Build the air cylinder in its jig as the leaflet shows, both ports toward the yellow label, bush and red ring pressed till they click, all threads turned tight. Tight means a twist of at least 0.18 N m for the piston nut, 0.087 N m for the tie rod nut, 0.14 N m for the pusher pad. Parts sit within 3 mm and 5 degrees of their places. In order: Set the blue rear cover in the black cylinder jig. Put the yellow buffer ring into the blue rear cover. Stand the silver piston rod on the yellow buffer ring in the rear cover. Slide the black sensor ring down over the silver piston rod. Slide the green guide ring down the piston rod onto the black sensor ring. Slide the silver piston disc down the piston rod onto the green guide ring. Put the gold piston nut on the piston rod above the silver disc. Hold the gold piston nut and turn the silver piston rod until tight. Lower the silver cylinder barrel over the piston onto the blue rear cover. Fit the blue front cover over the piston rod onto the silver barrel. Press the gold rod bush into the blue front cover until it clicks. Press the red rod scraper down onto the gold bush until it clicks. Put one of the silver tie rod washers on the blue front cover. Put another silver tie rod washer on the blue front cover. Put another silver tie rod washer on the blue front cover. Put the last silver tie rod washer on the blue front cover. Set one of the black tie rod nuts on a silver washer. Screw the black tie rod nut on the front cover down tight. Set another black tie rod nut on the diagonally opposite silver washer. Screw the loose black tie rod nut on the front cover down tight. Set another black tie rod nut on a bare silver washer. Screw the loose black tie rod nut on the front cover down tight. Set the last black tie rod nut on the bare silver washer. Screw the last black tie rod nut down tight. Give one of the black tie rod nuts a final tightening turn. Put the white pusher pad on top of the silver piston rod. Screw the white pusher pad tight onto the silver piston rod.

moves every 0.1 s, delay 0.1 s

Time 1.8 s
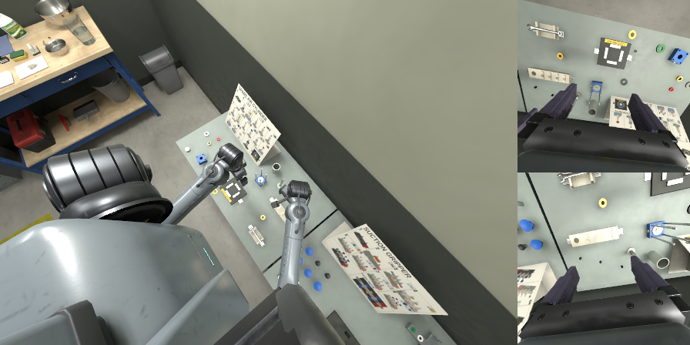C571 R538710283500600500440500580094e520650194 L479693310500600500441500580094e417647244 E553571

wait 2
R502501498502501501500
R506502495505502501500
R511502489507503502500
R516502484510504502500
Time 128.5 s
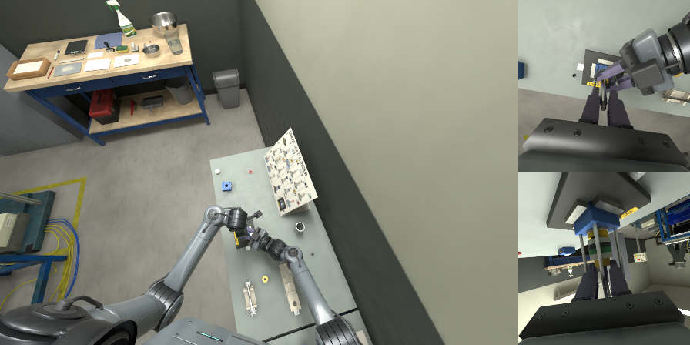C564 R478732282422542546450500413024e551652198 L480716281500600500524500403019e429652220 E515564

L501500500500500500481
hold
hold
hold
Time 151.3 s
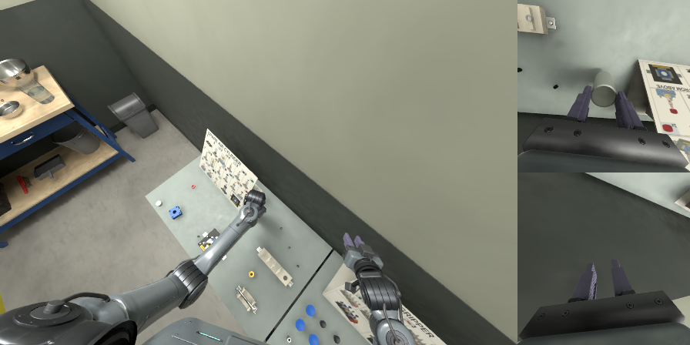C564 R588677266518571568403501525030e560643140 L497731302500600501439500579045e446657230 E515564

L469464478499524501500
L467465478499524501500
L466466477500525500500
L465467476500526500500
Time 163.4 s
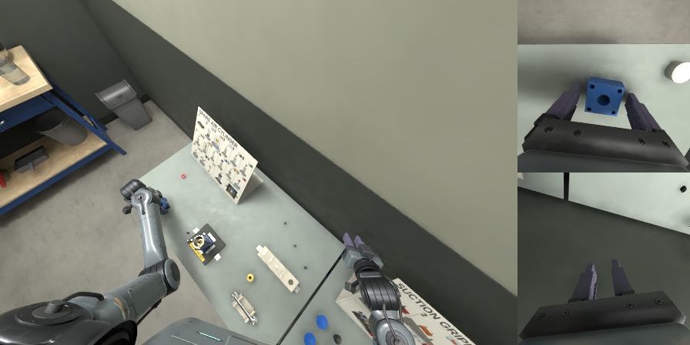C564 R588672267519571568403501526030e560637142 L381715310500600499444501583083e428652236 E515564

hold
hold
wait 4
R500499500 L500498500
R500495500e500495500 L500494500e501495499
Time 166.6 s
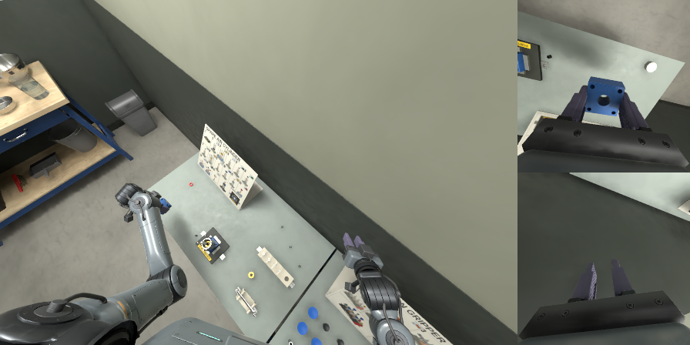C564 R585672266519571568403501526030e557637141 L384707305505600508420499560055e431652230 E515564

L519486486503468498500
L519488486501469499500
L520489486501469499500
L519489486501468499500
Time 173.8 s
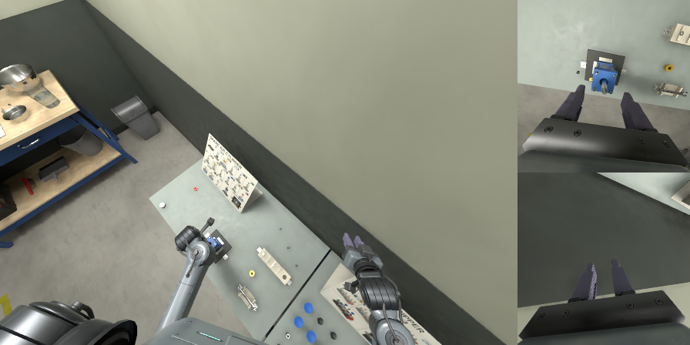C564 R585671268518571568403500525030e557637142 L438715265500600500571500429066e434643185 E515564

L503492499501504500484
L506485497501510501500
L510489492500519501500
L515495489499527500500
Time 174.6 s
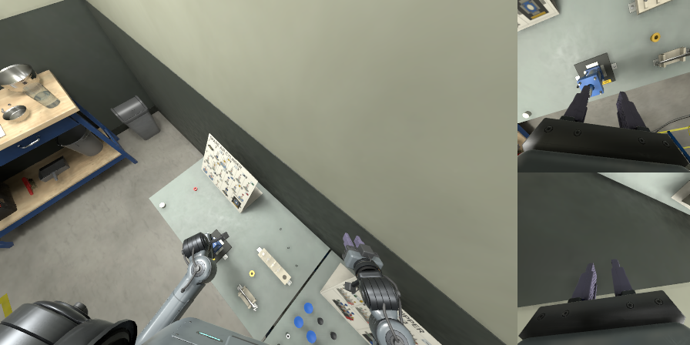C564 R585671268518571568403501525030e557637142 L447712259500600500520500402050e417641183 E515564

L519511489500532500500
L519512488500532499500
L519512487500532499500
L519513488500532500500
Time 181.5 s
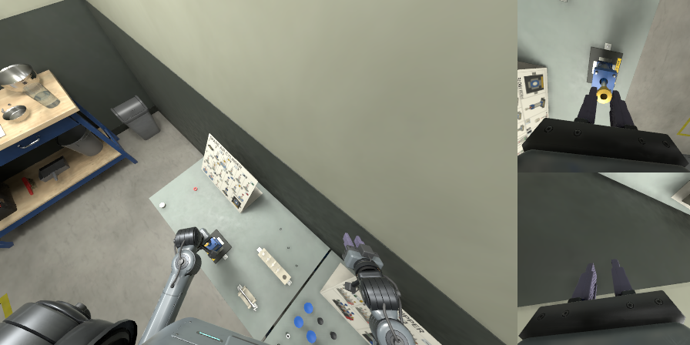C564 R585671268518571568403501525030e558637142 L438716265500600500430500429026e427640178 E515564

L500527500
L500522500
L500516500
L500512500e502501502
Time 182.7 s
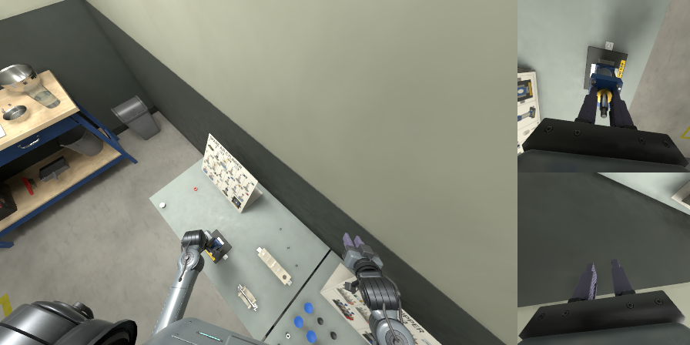C564 R585672268518571568403500525030e558637142 L438730265500600500430500429025e434642182 E515564

L500507499
L500504499
L500502499
L500500500
hold
hold
L500500500500500500511
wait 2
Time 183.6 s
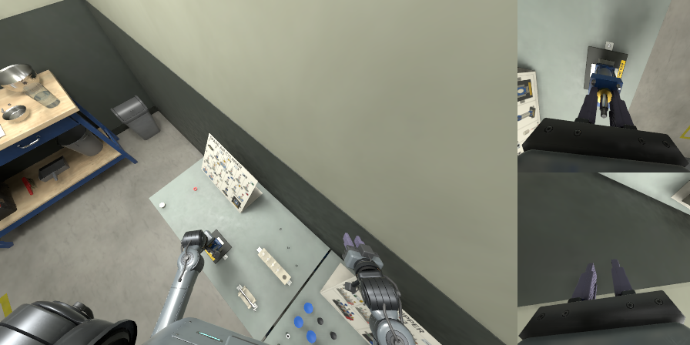C564 R585671268518571568403501525030e558637142 L438730265500600500430500429025e434642181 E515564

hold
hold
hold
L500495500
L500487500
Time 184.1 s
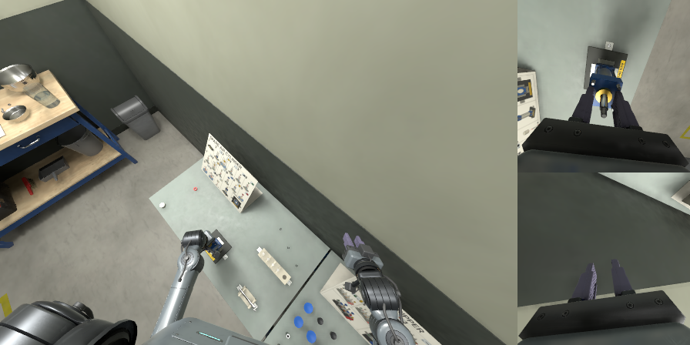C564 R585671268518571568403501525030e558637142 L438730265500600500430500429036e434642181 E515564

L500478499
L500470500
L499470502500500500510
L497475506500501500500
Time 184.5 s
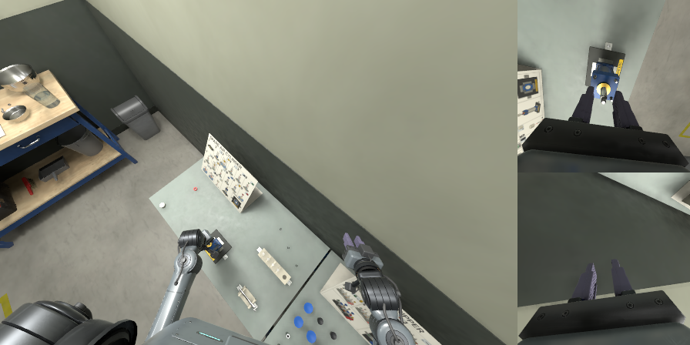C564 R585671268518571568403501525030e558637142 L438721265500600500430500429036e430640179 E515564

L493482516500502500500
L486488530500503500500
L480493540500503500500
L477496545500503500500
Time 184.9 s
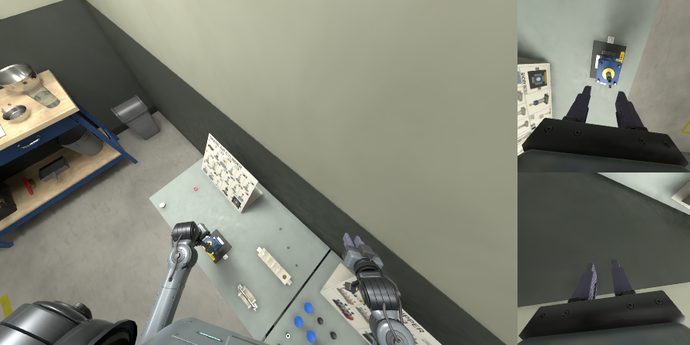C564 R585671268518571568403501525030e558637142 L434712272500600501428500431046e429643183 E515564

L477498547500504500500
L477499547500504500500
L476500547500504500500
L476501547500504501500
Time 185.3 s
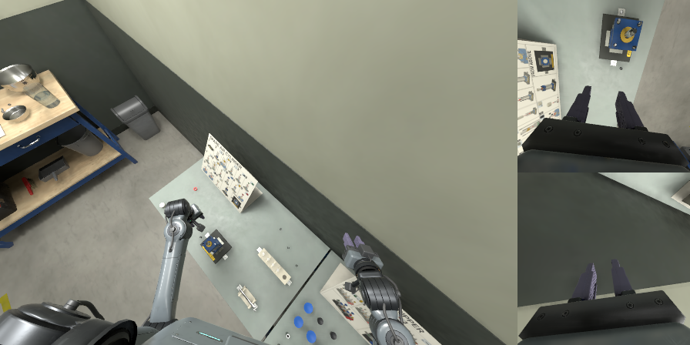C564 R585671268518571568403501525030e557637142 L424711292501600500424501435046e433650203 E515564

L476501547500504501500
L476502547500504500500
L477503547500504500500
L477503546501504500500
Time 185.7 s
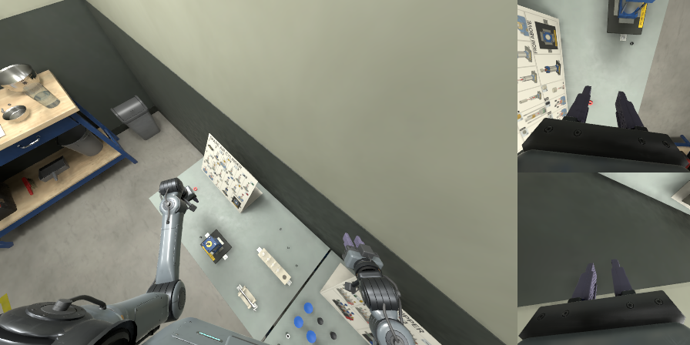C564 R585671268518571568403501525030e557637142 L413712313501600500420500440046e431652225 E515564

L476504546501504501500
L476505546500504501500
L477507546500504500500
L478508545501504500500
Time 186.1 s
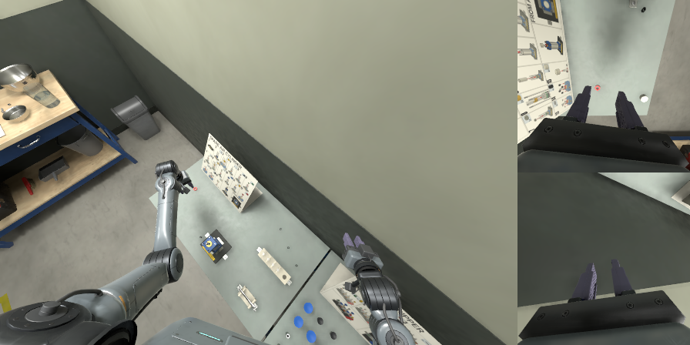C564 R585671268518571568403501525030e557637142 L403714334500600499417500445046e426648247 E515564

L482510536501504500500
L487510525
L494509513
L498505505
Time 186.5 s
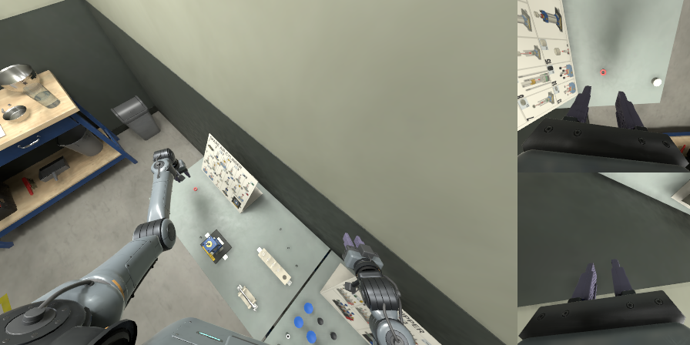C564 R585671268518571568403501525030e558637142 L395718350501600500414500449046e419639266 E515564

hold
hold
hold
R500501500 L501501500
R500506500e500506500 L500506500500501500500e499507499
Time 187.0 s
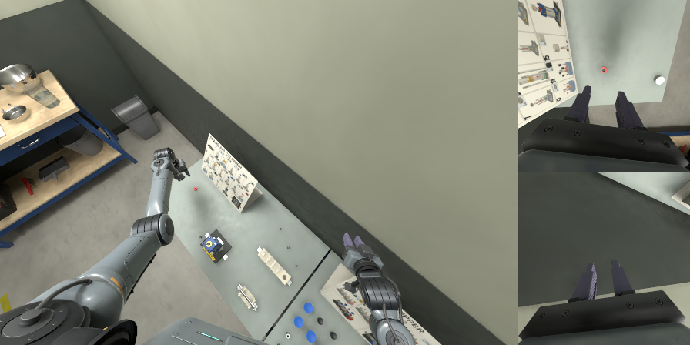C564 R585671268518571568403501525030e558637142 L394720351500600500414500449046e419638268 E515564

R500512500e500513500 L500512500e499514499
R500518500e500519500 L500518499e500519499
R500522500e499520500 L501522500e500520501
R500525500e498521500 L500525500e500520502
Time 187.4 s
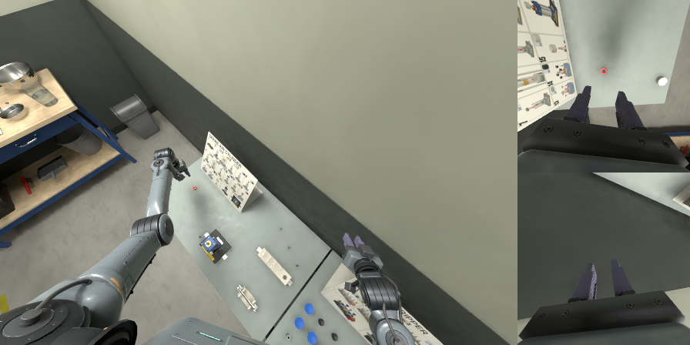C564 R585673265519571568403501526030e557638140 L395721350500600500413500450046e419640267 E515564

R500524500e498521500 L499524500e500520502
R500522500e499520500 L500522500e500520500
R500520500e500520500 L500520500e500520500
R500520500e500520500 L500520500e500520500
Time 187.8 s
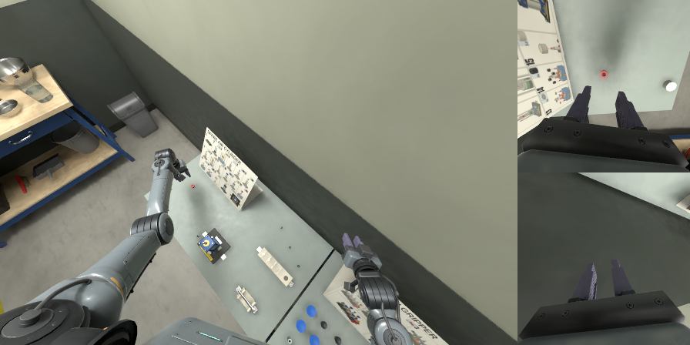C564 R585674264518571568403501525030e556638139 L394722348500600500413500450046e418638266 E515564

R500519500e501520500 L500519500e500521499
R500520500e500520500 L500520500e500521499
R500520500e500520500 L500521500e500520500
R499520500e500520500 L500520500e500520500
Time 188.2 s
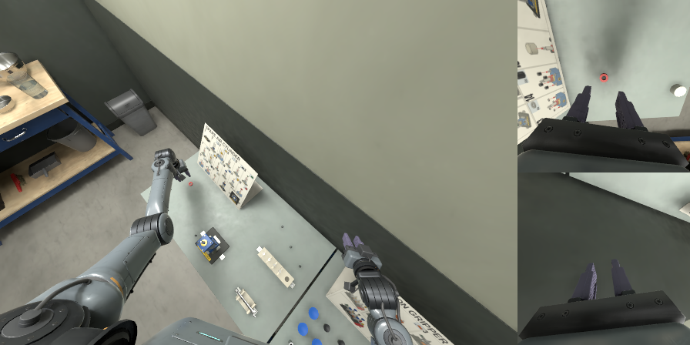C564 R590673268518571568403501525030e561637143 L399722352500600500413500450046e423638269 E515564

R500520500e500520500 L500519500e500521499
R500520500e500520500 L500520500e500521499
R500520500e500520500 L500521500e500521500
R500518500e501520500 L500519500e501521499
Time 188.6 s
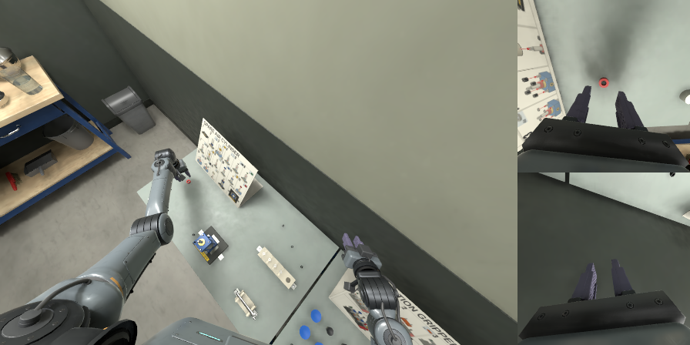C564 R586677265519571568403501526030e557641140 L396725350500600500413500451046e420641267 E515564

R500514500e503520500 L500514500e501522497
R500509500e502514500 L501508500e501516497
L500503500
hold
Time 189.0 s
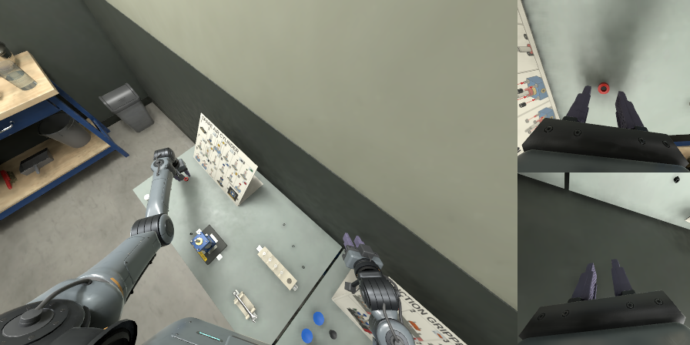C564 R585673263518571568403501525030e558638138 L395721346500600500414500450046e419640263 E515564

hold
hold
hold
R500500500 L500509500
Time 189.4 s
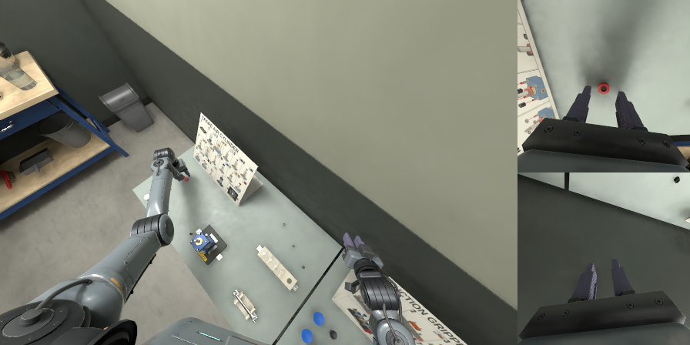C564 R585673263518571568403501525030e558638138 L395721346500600500414500450046e419639263 E515564

L500517500
L500518500500500501500
L500515500
L500508500
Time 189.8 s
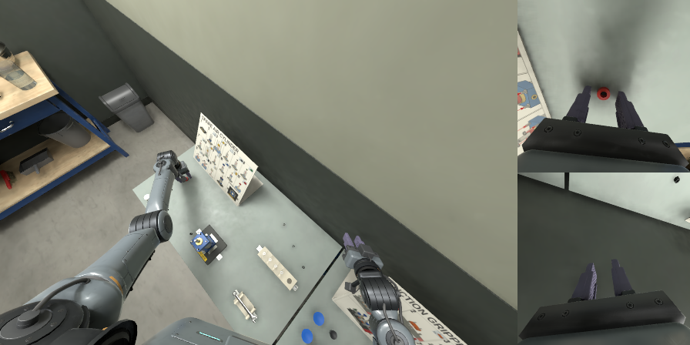C564 R585672263518571568403501525030e558638138 L395727346500600500414500450046e419637266 E515564

hold
hold
L500501499500500500467
hold
L500500500
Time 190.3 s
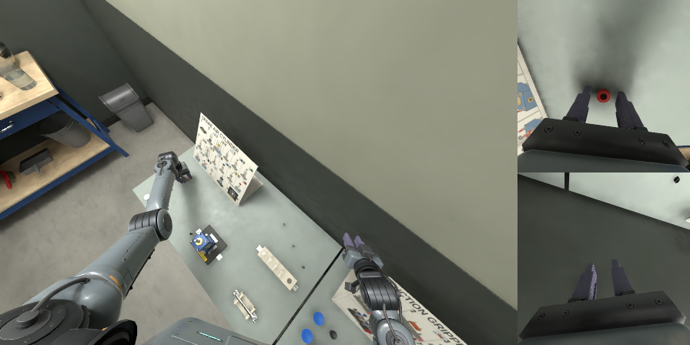C564 R585672263518571568403501525030e558638138 L395728346499600500414500450046e418637267 E515564

hold
hold
hold
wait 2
R500498500 L500498500
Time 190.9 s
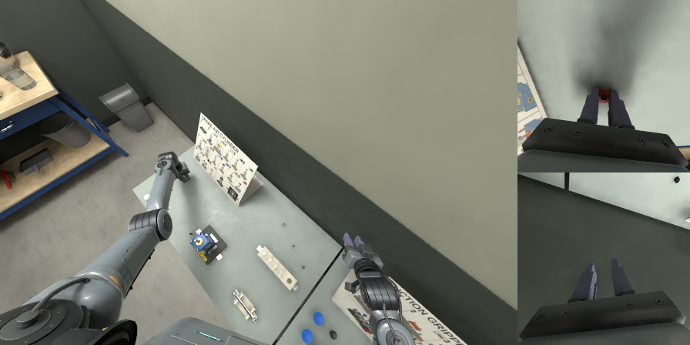C564 R585672263518571568403501525030e558638138 L395728346500600500414500450021e418637267 E515564

R500492500e500492500 L500492500e500492500
R500484500e500483500 L501484500e500483500
R500477500e501479500 L500477501e500479499
R500476500e502480500 L500476500e501482497
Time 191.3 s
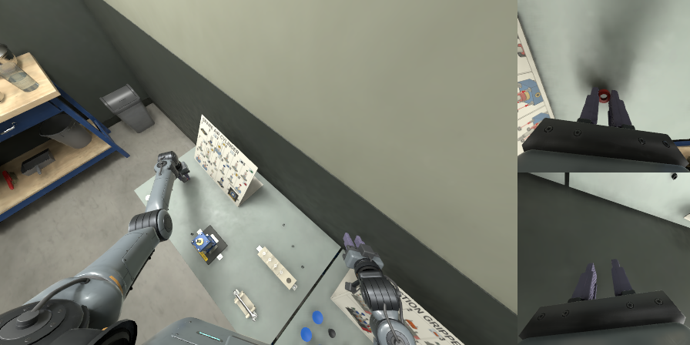C565 R586669266518571568403501526030e558636140 L396725350499600500413500450021e419636269 E515564

R500477500e502481501 L500478499e501482498
R500480500e501481500 L500480500e500481500
R500481500e500481500 L500481500e500480500
R500482500e499480500 L500481500e500480500
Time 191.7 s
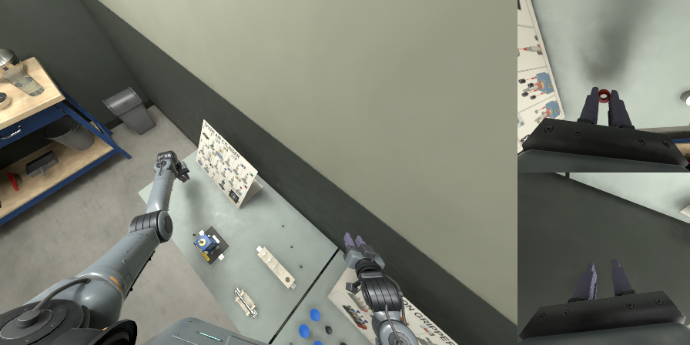C564 R587667268517571568403501524030e563635143 L396722349499600500414500449021e421634269 E515564

R500485500e497480500 L501486500e499478503
Re497486500 L500493500e499483504
R500499500
hold
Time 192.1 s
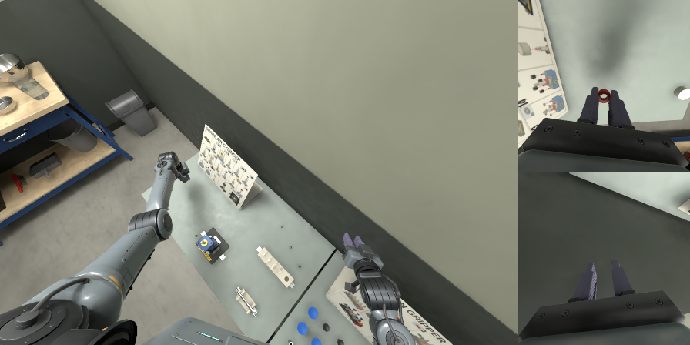C564 R585672266518571568403500526030e557637141 L395727350500600500413500450021e418636271 E515564

hold
hold
L503492496500499500500
L506483489501499500500
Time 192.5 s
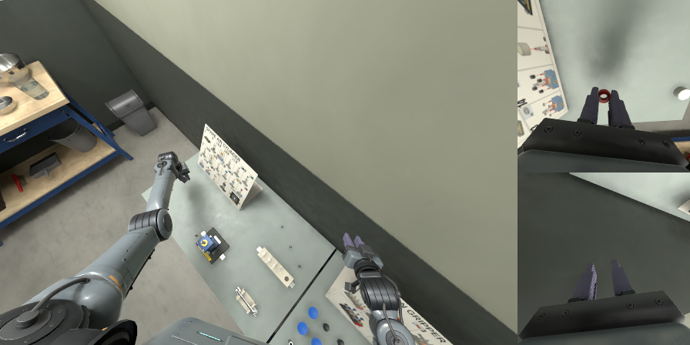C564 R585672266519571568403501526030e557637141 L395727350499600500413500450021e418636271 E515564

L511478477502498500500
L516475468502497501500
L520475461502497502500
L521476458502496502500
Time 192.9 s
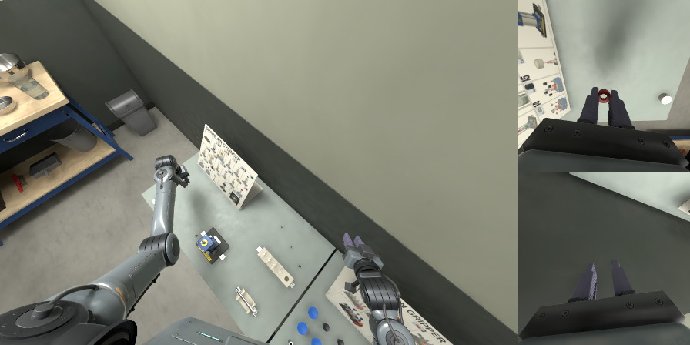C564 R585672266519571568403501526030e557637141 L401716340498600503415500447021e423646254 E515564

L522477455503496502500
L523478455503496502500
L523480454503496502500
L523480454502496502500
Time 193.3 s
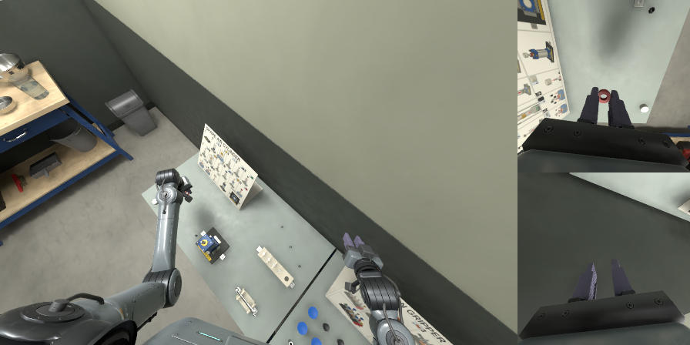C564 R585672266519571568403501526030e557637141 L410706320494600508418500442021e427652229 E515564

L523482453502495501500
L523483454502495501500
L523484453502496501500
L523484452501496501500
